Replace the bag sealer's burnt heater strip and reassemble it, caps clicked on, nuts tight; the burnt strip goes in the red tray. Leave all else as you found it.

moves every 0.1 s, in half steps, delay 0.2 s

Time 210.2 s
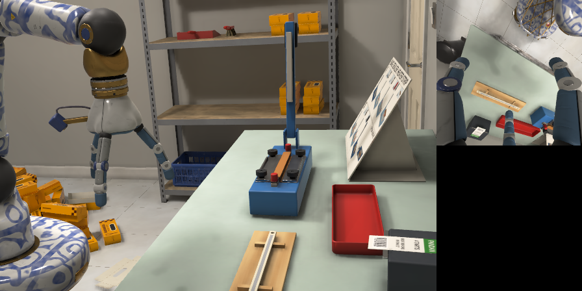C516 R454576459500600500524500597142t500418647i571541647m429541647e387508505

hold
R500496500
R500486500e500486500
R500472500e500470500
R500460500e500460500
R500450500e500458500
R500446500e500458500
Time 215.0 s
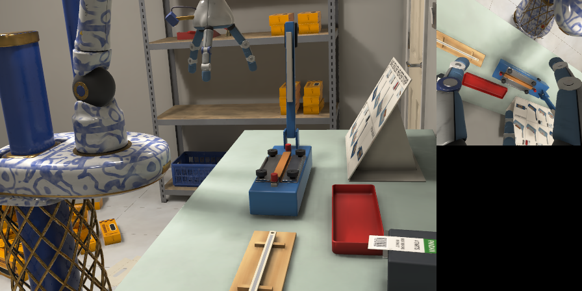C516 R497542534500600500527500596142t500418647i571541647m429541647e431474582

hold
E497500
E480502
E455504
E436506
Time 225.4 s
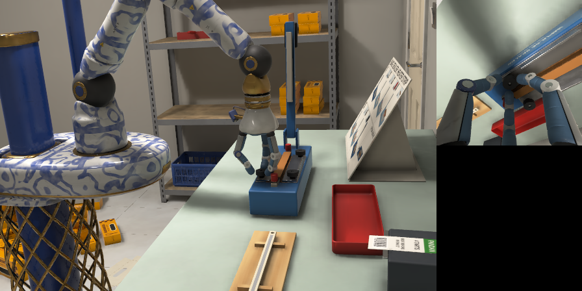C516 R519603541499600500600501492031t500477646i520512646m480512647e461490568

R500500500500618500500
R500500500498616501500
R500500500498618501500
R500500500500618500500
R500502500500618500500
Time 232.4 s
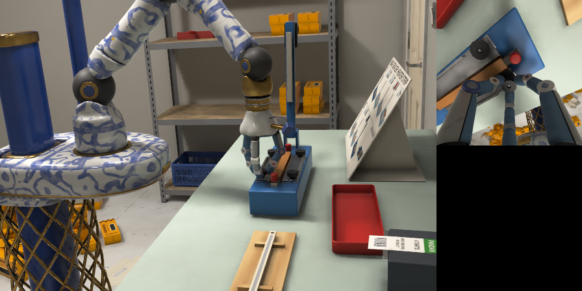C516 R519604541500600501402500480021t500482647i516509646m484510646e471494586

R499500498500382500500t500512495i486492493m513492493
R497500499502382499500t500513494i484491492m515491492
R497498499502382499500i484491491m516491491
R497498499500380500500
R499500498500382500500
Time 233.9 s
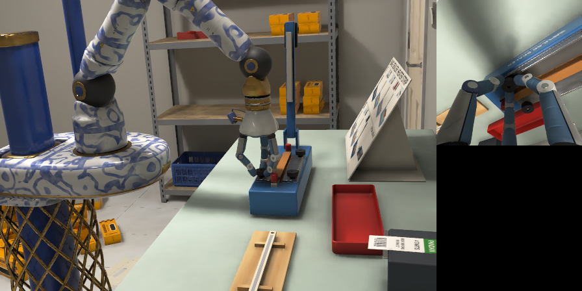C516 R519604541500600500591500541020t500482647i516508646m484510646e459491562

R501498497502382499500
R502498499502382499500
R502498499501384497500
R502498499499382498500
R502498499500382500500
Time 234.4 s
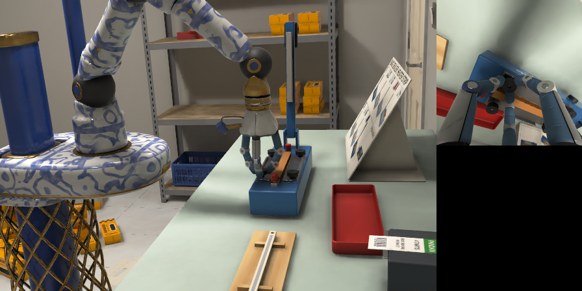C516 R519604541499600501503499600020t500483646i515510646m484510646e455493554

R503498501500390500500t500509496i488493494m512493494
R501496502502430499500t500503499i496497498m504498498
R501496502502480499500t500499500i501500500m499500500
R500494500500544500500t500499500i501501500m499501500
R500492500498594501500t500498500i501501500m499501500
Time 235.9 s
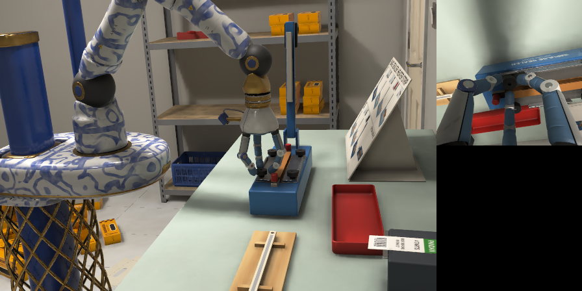C516 R519603541500600501593500536031t500477647i520512647m480513647e459490564

R500500500500618500500
R500500500500618500500
R500500500500618500500
R500500500499616503500
R500500500499618503500
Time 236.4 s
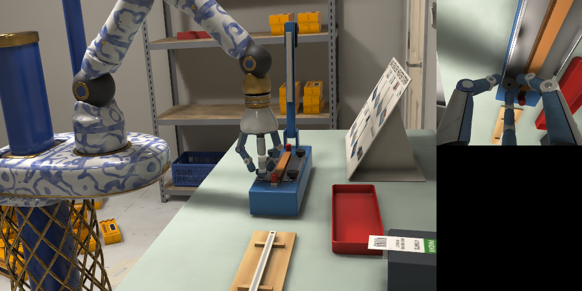C516 R519603541500600500573500432031t500476646i520512647m480512647e463490572

R498500501498618501500
R498502501500618500500
R500506500500618500500t500502500i497498500m503498500
R500508500498618501500t500504500i495497500m505497500
R500506500498608501500t500504500
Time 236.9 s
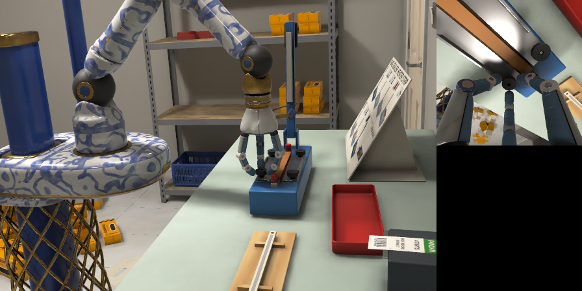C516 R519603541500600501470501405031t500477646i520512647m480512647e468492579

R500504500498566501500t500504501i495497500m505497500
R500502500500524500500t500502500i499500499m501499499
Rt500504498i493496496m507495496
Rt500509495i487493493m512491493
R500500500t500513493i482490490m516488490
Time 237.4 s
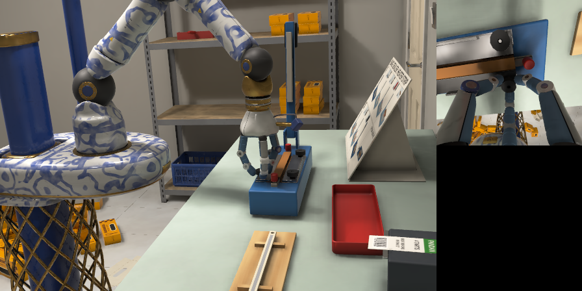C516 R519604541500600501419500442023t500480647i517509647m484511647e470493583

Rt500512494i484491491
R500498500499472498500t500510496i487492493m513490493
R500498500499426498500t500508497i489494495m510492495
R500498500500394500500i490493495
R500498500500384500500t500510496i488492494m512492494
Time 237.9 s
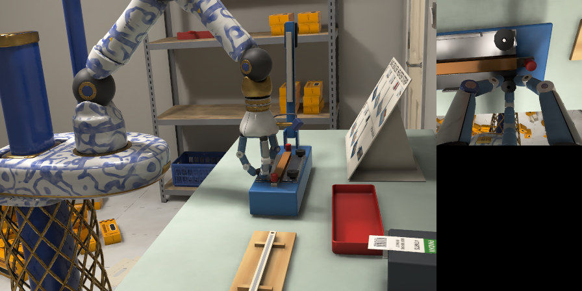C516 R519605541500600500430500429020t500481646i515509646m485509646e470493583

R498500501502382499500t500511494i487491492m514491492
R498500501502382499500t500512494i485490491m516490491
R498498501500382500500
R498498501500382500500
R498498501503382501500
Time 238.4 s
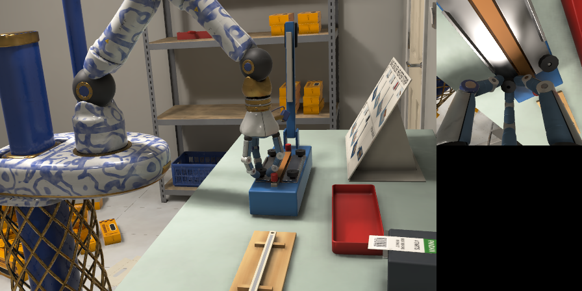C516 R519605541500600500542500409020t500481646i515509646m485509646e465491574

R497498499503382501500e483500463
R497498499500382500500
R497498499500384500500
R499498498502384499500
R499498498502382499500i486489492m515489492
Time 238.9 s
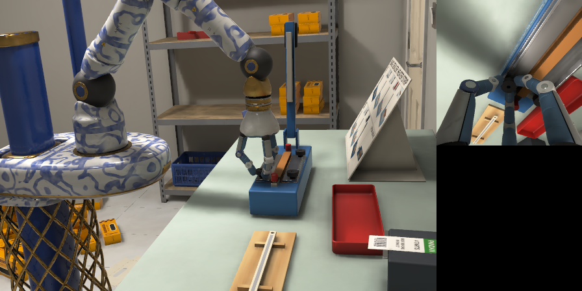C516 R519605541500600500600500498020t500481646i515509646m485509646e461491565

R498498497500382500500
R498498497500382500500
R498498497500382500500
R498498497500384500500
R499500498500384500500
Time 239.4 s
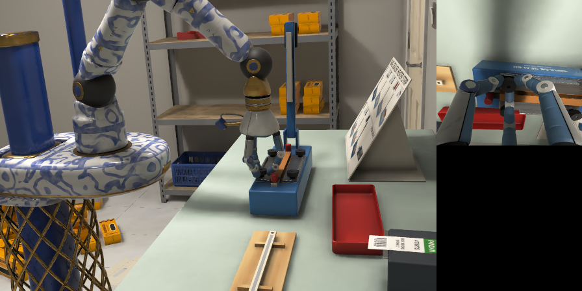C516 R519605541500600500545500589020t500481646i515509647m485509646e457492557

R501500497502382499500
R501500497502382499500
R501498497500382500500i485490491m514488491
R501496497499384498500
R501496497501384497500
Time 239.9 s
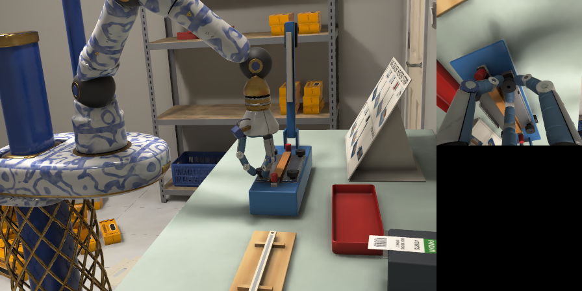C516 R519604541499600501449499586020t500481646i515508647m485510646e454494550

R501498497500408500500
R502498499500456500500
R502500499
R502500499
hold
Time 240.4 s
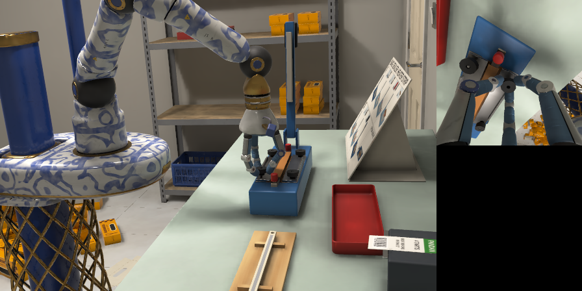C516 R519604541499600500404499528020t500481646i515509646m485509646e451497544

R499488496500510500500t500511495i488490493m513489492
R493468490500522500500t500510496i489491494m512489493
R482464476500550500500i491491495m511490493
R465480461500586500500t500510496i492492495
R457494452498608501500m510492494
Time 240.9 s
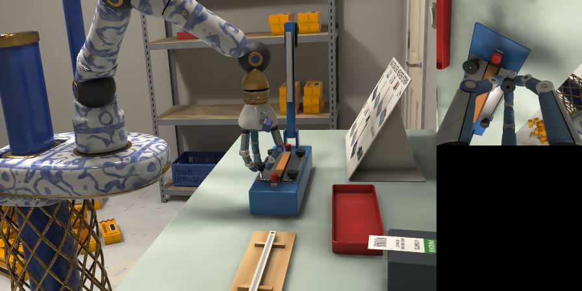C516 R517599539500600500411500545020t500480646i515508646m484508646e448494546

R456498450499614503500i491494495
R456500450501614502500t500510496i492494496m509492495
R455500448500612500500
R453500450498614501500
R454500451499612503500
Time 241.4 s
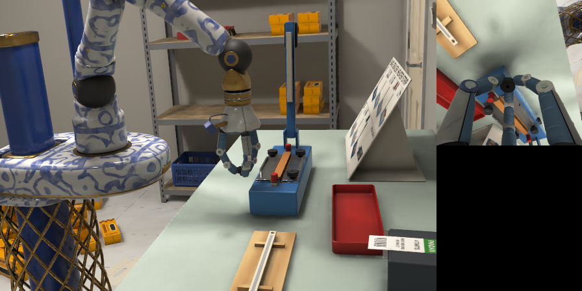C516 R505598525500600501496499600020t500480647i515508646m484508646e443489550

R458506453499612503500
R462516456498614501500
R468536466498614501500
R476558475499612503500
R485576484498606501500t500510495i493494496
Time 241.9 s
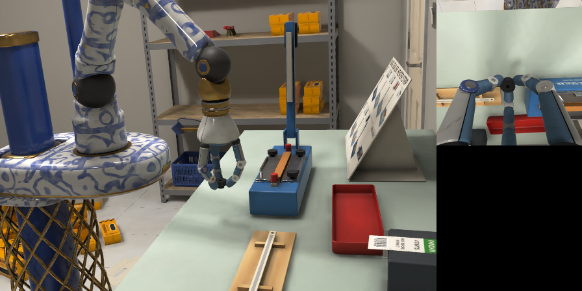C516 R494602513499600500586500551020t500480647i515508646m484508646e444488551

R493586493498598501500
R497576499498574501500
R498552501498544501500m508493495
R498528501499520498500t500505498i496497498m504496498
Rt500500501i499500500m501500500
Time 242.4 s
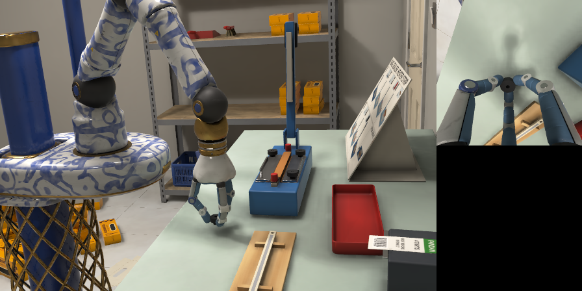C516 R491622511498600501597502476021t500480646i515508646m484508646e455497548

Rt500499500i501500500m499500500
Rt500499500i501501500m498501500
Rt500498500i502501500
Rt500497500i503501500m498501500
Rt500495500i506503500m495503500
Rt500497500i505503500
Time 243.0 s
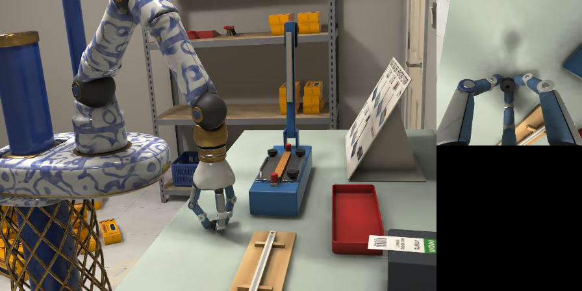C516 R491623511499600501597501474025t500477647i517509647m482509646e455498547

Rt500499500i503503500
Rt500501500
hold
hold
R500474500500520500500
R501446502500542500500
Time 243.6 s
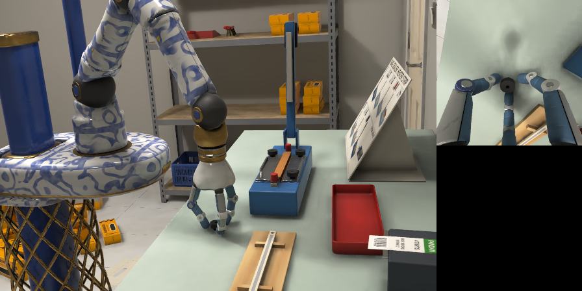C516 R491623511499600501597501474035t500474647i522512647m478512647e455498547

R501424502500562500500e484462537
R507412503501578502500e483462544
R524418511501592502500e496472548
R541438523501602502500
R560462533500606500500
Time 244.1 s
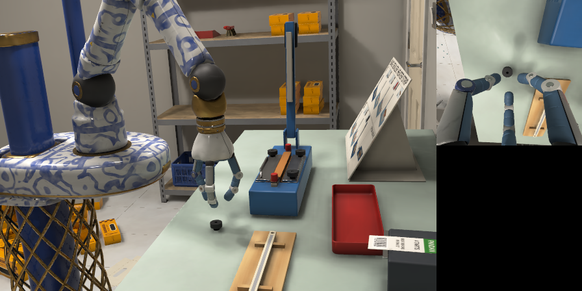C516 R494603512500600501563501422035t500475647i522513647m478512647e452489558

R572482541500606500500
R579494544500606500500
R582500545500606500500
R581500547500606500500
R581500547498606501500
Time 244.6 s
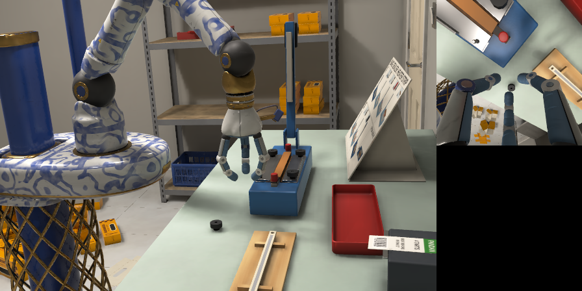C516 R513598523500600501468501405035t500475647i522513647m478512647e463491569

R580500546498606501500
R578502542500600500500
R563504535500582500500
R542506525500558500500
R520504513499530498500
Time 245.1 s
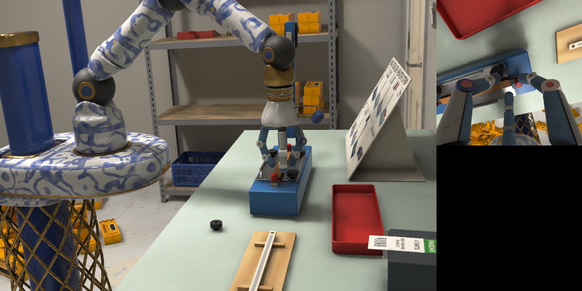C516 R533598534500600501407500463035t500474647i522513647m478512647e475499579

R507500503499510498500
hold
R500500500
R500502500
R498512501
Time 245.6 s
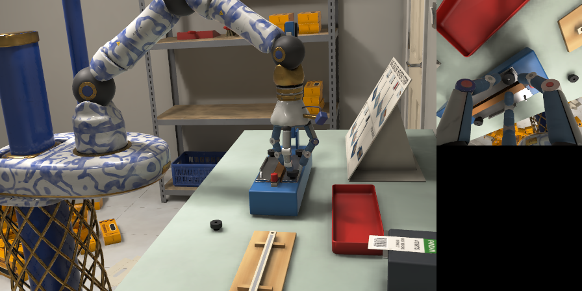C516 R537599536500600500402500482035t500475647i522513647m478512647e479502582

R498522501
R501526502
R500524500
R498514501
hold
